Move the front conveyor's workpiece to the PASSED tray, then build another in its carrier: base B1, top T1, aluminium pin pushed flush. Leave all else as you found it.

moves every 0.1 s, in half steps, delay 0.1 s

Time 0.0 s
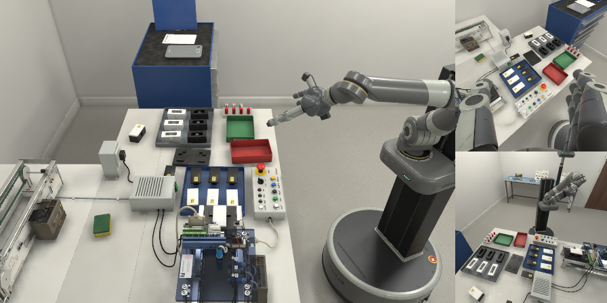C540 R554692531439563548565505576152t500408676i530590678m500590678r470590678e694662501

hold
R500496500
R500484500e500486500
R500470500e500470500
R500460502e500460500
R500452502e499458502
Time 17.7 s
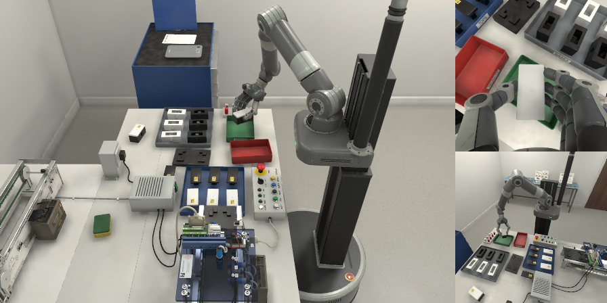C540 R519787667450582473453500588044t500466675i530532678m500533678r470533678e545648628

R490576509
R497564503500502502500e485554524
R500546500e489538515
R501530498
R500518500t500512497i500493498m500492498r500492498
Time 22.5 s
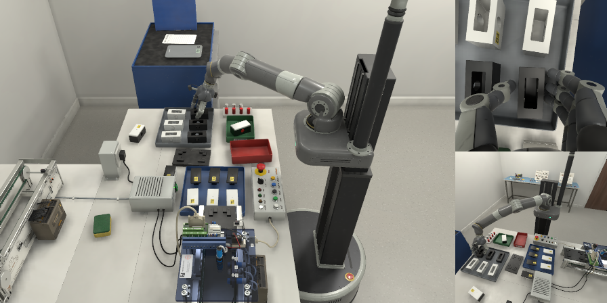C540 R457806703464593498494500600059t500457676i530540678m500540678r470540678e517695624

Rt500507499i500496500m500496500r500497500
Rt500517496i500491498m500491498r500491498
Rt500503500i500497500m500497500r500497500
Ri500499500m500499500r500499500
Rt500511497i500494499m500494499r500494499
Rt500523493i500488497m500488497r500489497
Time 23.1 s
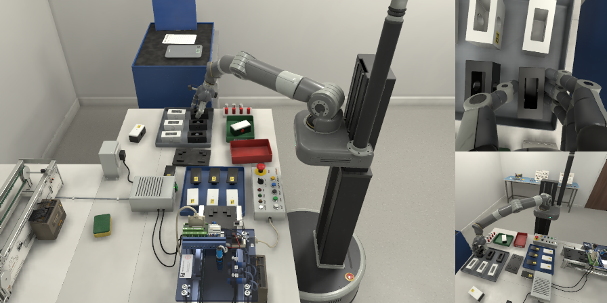C540 R457806703464593498494500600045t500465675i530534678m500534678r470534678e517695624

R500498500t500528490i500485496m500485496r500485496
R500484500r500486497
R500466500t500527490i500484496m500484496r500485496
R500450500
R500444500
R500452500
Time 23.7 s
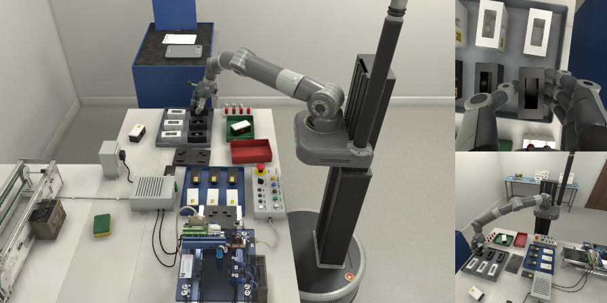C540 R457798703464593498494500600044t500467675i530534678m500534678r470534677e517690623

R500466500
R500482500
hold
hold
R506488474500496500500
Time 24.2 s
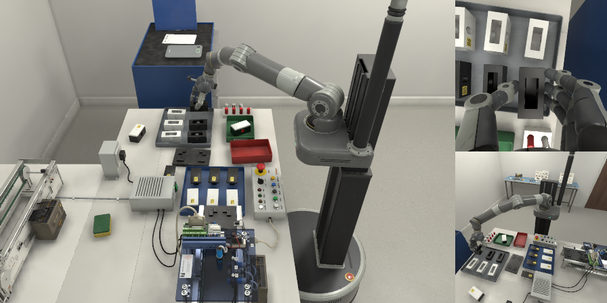C540 R457792703464593498494500600044t500467675i530534678m500534678r470534677e518685622

R510474446502490501500
R512460421502486501500e488426441
R515456408502482500500e493422436
R515456402500480500500e501420436
R517458399500480500500
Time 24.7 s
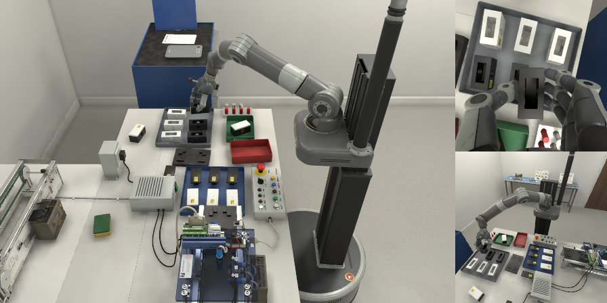C540 R460784684463593495482498598044t500467675i530534678m500534678r470534677e516670611

R517458399500480500500
R517460399500480500500
R517462397500480500500
R517462397500480500500
R517464397500478500500
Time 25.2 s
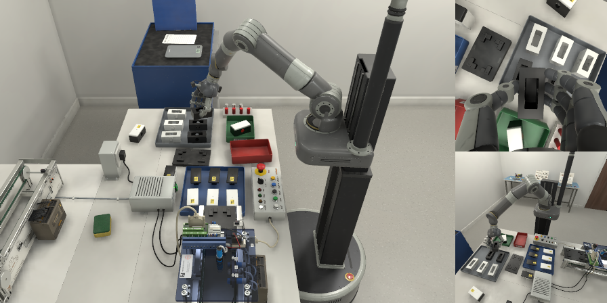C540 R465773656463592490464496593044t500467675i530534678m500534678r470534677e521649594

R517466397500478500500e532448445
R518470397500480500500e534452446
R518470395500480500500e538452452
R516472395498478500500e541454455
R516474395498478500500
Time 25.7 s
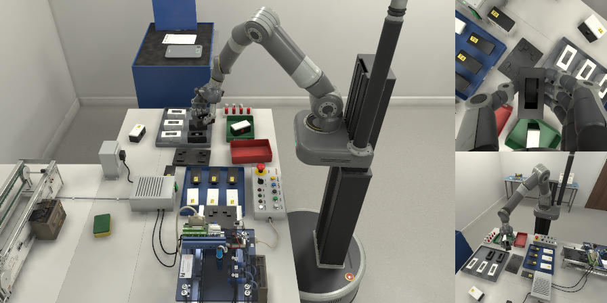C540 R470764627464592484447494585044t500467675i530534678m500534678r470534677e531633580

R518476395500480502500
R518478395500480502500
R518480395500478500500
R517482397500478500500
R516484393499480502500
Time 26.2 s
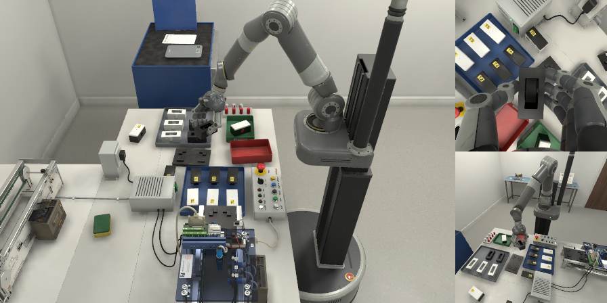C540 R475759598466591478431492572044t500467675i530534678m500534678r470534677e545622569

R518486393499480502500
R518488395500478502500e536482471
R518492395500478502500
R518494393499478502500
R518494395498480500500
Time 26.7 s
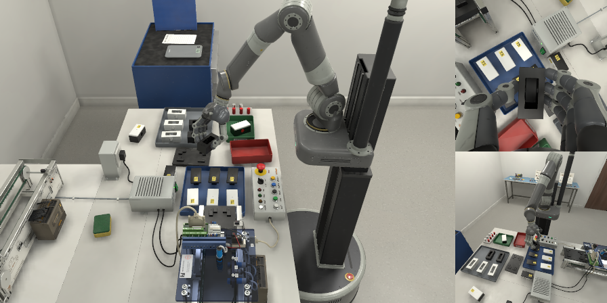C540 R479756568469591472418490557044t500467675i530534678m500534678r470534677e556616562

R518496395498480500500
R518498393499478502500
R518500393499478502500
R518502395499480502500
R518504395499480502500
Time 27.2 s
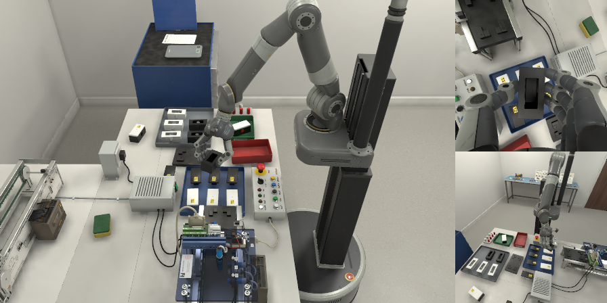C540 R484755538473590465409488539044t500467675i530534678m500534678r470534677e561614556

R518506395499478502500
R516508395499480502500e497508464
R518510395499480502500
R518512393499478502500
R516514395499480502500
